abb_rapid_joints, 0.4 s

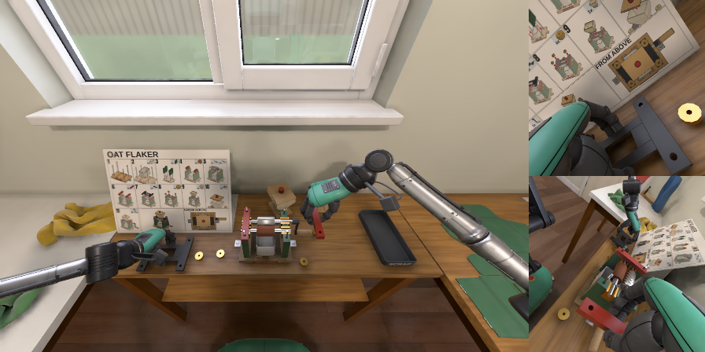R joints 35 49 -33 109 88 -82 -51, 409 -149 159, 0 0 -100, 0 100 0, 15, tips 16 31 124, 24 61 125, 7 61 126, -10 43 56, -22 42 51. L joints 43 85 -83 122 13 -38 79, 378 318 21, 3 -1 -100, -100 0 -3, 48, tips 15 -15 124, 24 -78 125, 6 -79 125, -10 -43 56, -22 -42 51. Torso joints 320. Head 0 38. Camera 110 0 584, 75 0 -66, 0 -100 0
T_ROB_R: MoveAbsJ [35.1,48.5,-33.4,108.9,87.6,-82.0,-50.5], vmax, fine, tool0;
T_ROB_R: g_MoveTo 14.8;
T_ROB_R: Set_thumb [15.8,31.3,124.0];
T_ROB_R: Set_index [24.0,61.1,125.3];
T_ROB_R: Set_middle [6.6,61.0,125.6];
T_ROB_R: Set_ring [-9.8,42.6,56.1];
T_ROB_R: Set_little [-22.0,41.8,50.6];
T_ROB_L: MoveAbsJ [43.1,85.1,-83.2,122.5,13.2,-37.9,79.3], vmax, fine, tool0;
T_ROB_L: g_MoveTo 48.5;
T_ROB_L: Set_thumb [14.7,-15.0,124.3];
T_ROB_L: Set_index [23.9,-78.4,125.0];
T_ROB_L: Set_middle [6.1,-78.6,125.4];
T_ROB_L: Set_ring [-9.9,-42.8,55.8];
T_ROB_L: Set_little [-21.8,-41.6,51.1];
Set_torso [320.0];
Set_head [0.0,38.1];

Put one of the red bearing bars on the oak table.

T_ROB_R: MoveAbsJ [24.1,57.5,-27.8,103.5,93.5,-78.1,-66.3], vmax, fine, tool0;
T_ROB_R: g_MoveTo 0.0;
T_ROB_R: Set_thumb [17.4,48.8,118.0];
T_ROB_R: Set_index [22.5,52.0,122.4];
T_ROB_R: Set_middle [6.2,51.2,120.8];
T_ROB_R: Set_ring [-9.9,42.1,56.3];
T_ROB_R: Set_little [-21.5,41.1,50.9];
T_ROB_L: MoveAbsJ [43.1,85.1,-83.2,122.5,13.2,-38.0,79.3], vmax, fine, tool0;
T_ROB_L: g_MoveTo 33.9;
T_ROB_L: Set_thumb [16.1,-38.2,119.5];
T_ROB_L: Set_index [23.0,-66.5,123.4];
T_ROB_L: Set_middle [5.7,-66.6,122.5];
T_ROB_L: Set_ring [-10.0,-43.1,55.5];
T_ROB_L: Set_little [-21.4,-41.6,51.2];
Set_head [-0.1,38.1];
